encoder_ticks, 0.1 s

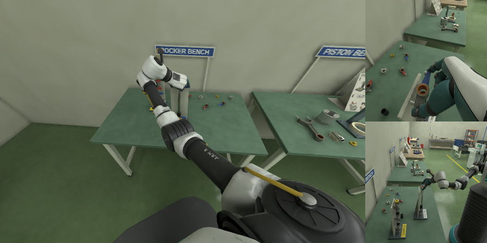R joints 65 -6 50 -54 -102 119, 660 -315 340, 49 -28 -83, -49 -87 2, 58, tips 15 -2 124, 15 97 126, 6 45 63, -10 43 56, -22 42 51. Torso joints 340. Base. Head -26 44. Camera 87 -39 702, 62 -32 -72, -44 -90 2
2783,1975,2611,1432,888,3406,58,15,-2,124,15,97,126,6,45,63,-10,43,56,-22,42,51,340,0,0,2048,1748,2545

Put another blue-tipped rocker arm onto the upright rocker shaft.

2775,1975,2613,1433,892,3410,43,16,16,125,15,79,128,6,45,63,-11,42,56,-21,42,51,340,0,0,2048,1750,2545
